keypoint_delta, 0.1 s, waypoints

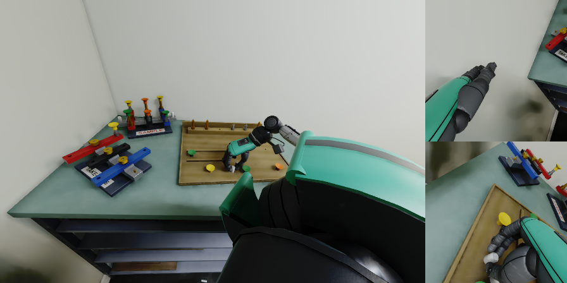R 130 409 403, 0 100 -1, -100 0 -6, 14, tips 15 33 124, 24 62 125, 7 62 125, -10 40 67, -21 39 59. L -344 113 -1, -1 100 -1, 82 0 -57, 29, tips 55 -104 74, 27 -143 97, 4 -154 102, -17 -142 101, -39 -120 89. Base. Head -55 31. Camera 1303, 6 58 81, 99 -11 0

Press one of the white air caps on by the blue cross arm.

R500499500492501500508501500t500504500i500495500m500495500r500500499l501500500 L501500500495500503503500498t500500500i500501501m500501501r499499497l500497496 B500500500 E501500
